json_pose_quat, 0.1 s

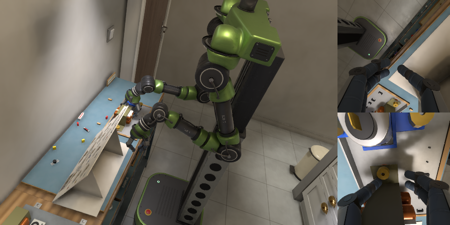R 440 -60 54, 0 10 -100, -100 0 0, 45, tips 0 -32 146, 12 30 146, -12 30 147. L 289 264 140, 0 -1 -100, 82 57 0, 14, tips 0 16 145, 12 -15 146, -12 -15 147. Base. Camera 133 1035 1021, 6 -78 -62, -95 -24 21
{"right": {"position": [0.440, -0.060, 0.054], "rotation": [0.036, -0.708, 0.705, 0.033], "gripper": 0.045, "thumb": [0.000, -0.032, 0.146], "index": [0.012, 0.030, 0.146], "middle": [-0.012, 0.030, 0.147]}, "left": {"position": [0.289, 0.264, 0.140], "rotation": [0.004, 0.461, 0.887, -0.003], "gripper": 0.014, "thumb": [0.000, 0.016, 0.145], "index": [0.012, -0.015, 0.146], "middle": [-0.012, -0.015, 0.147]}, "base": [0.000, 0.000, 0.000]}

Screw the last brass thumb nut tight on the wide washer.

{"right": {"position": [0.450, -0.064, 0.054], "rotation": [0.038, -0.708, 0.705, 0.034], "gripper": 0.052, "thumb": [0.000, -0.037, 0.146]}, "left": {"position": [0.291, 0.263, 0.140], "rotation": [0.003, 0.461, 0.887, -0.003], "index": [0.012, -0.015, 0.147], "middle": [-0.012, -0.016, 0.147]}}
